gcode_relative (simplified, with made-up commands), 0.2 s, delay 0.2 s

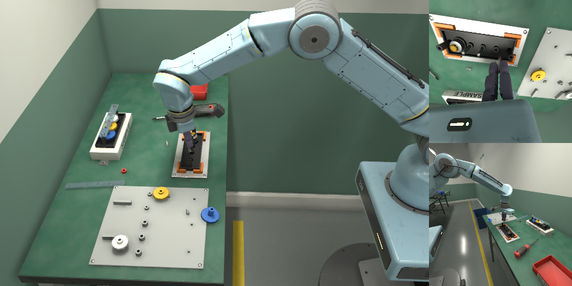R 655 -80 84, -13 -4 -99, -34 94 1, 4. Base. Camera 555 698 741, 3 -76 -65, -100 -4 0

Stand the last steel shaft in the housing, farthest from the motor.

G91 G1 X-0.2 Y-1.0 Z-7.4 A0.1 B0.1 C-0.3 S0.0
